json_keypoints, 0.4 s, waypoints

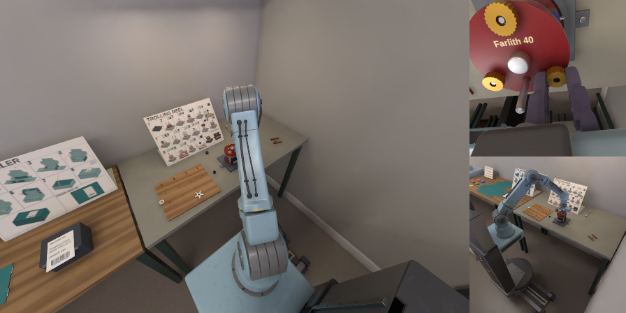R 539 -300 917, 1 0 -100, 9 -100 0, 18. Base. Camera 5 135 1512, 57 -44 -70, -61 -79 0
{"arm": {"points": [538.2, -299.7, 1037.2, 537.0, -281.1, 917.1, 540.5, -318.9, 917.2]}, "base": [0.0, 0.0, 0.000]}

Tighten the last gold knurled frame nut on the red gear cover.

{"arm": {"points": [545.3, -302.9, 1036.1, 556.8, -292.6, 916.1, 534.6, -313.5, 916.1]}, "base": [0.0, -0.1, 0.000]}
